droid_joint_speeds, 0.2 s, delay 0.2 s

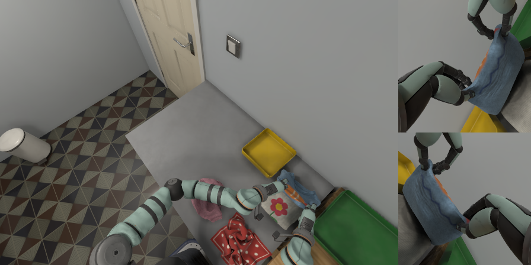R joints 66 39 -55 91 20 -58 71, 682 -81 156, 61 0 -80, 75 35 57, 3, tips 12 35 103, 14 50 105, 3 51 104. L joints 61 29 -45 88 18 -63 63, 681 49 157, 61 0 -80, -75 34 -57, 3, tips 15 -33 104, 22 -48 105, 5 -50 106. Torso joints 223. Base. Camera 374 69 983, 23 42 -88, 77 -63 -11

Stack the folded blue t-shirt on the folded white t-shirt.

[-0.14, 0.03, 0.01, 0.20, 0.07, -0.16, 0.04, 1.00, 0.000, 0.000, 0.000, 0.000, 0.000, 0.000, 0.000, 0.000, 0.000, -0.16, 0.00, 0.01, 0.18, 0.05, -0.16, 0.04, 1.00, 0.000, 0.000, 0.000, 0.000, 0.000, 0.000, 0.000, 0.000, 0.000, 0.000, 0.000, 0.000, 0.00]
